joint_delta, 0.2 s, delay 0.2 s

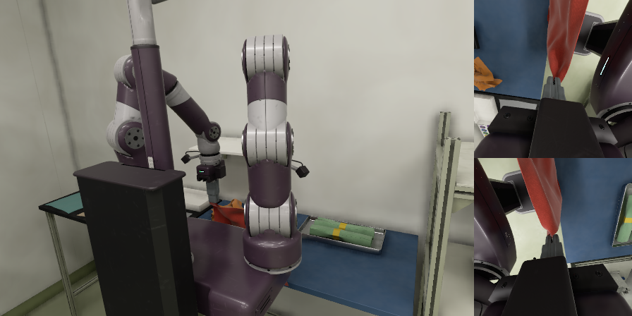R joints -21 -3 1 144 0 38 -69, 261 -110 1082, 0 0 -100, 100 0 0, 1. L joints -21 -11 14 137 0 40 -68, 261 113 1080, 0 0 -100, -100 -1 0, 2. Torso joints 754. Base. Camera -503 -461 1480, 82 51 -27, 51 -86 -6

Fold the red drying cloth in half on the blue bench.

R508496501504500500492499 L511496499504507502485501 B500500500
